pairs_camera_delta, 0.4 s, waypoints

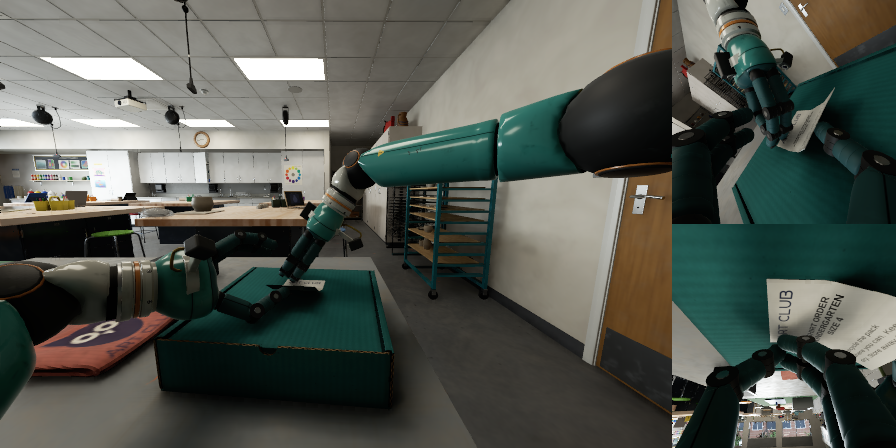R -87 92 429, -57 82 11, 1 13 -99, 0, tips 0 -6 145, 12 2 145, -12 3 146. L -100 72 353, 69 2 72, 42 80 -43, 61, tips 0 40 145, 12 -39 147, -12 -39 146. Base. Head -3 8. Camera 242, 0 -99 -14

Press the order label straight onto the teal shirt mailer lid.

R: position x=+1 y=+6 z=+2 rotation rx=+0.0 ry=+0.1 rz=-0.2 thumb thumb_x=+0 thumb_y=+2 thumb_z=-1 index index_x=+0 index_y=+0 index_z=+1 middle middle_x=+0 middle_y=+0 middle_z=-1 | L: position x=-1 y=+1 z=+1 rotation rx=-0.3 ry=-0.1 rz=+0.2 grip=+1 thumb thumb_x=+0 thumb_y=+0 thumb_z=+0 index index_x=+0 index_y=+0 index_z=+0 middle middle_x=+0 middle_y=+0 middle_z=+0 | base forward=+0 left=+0 turn_left=+0.0
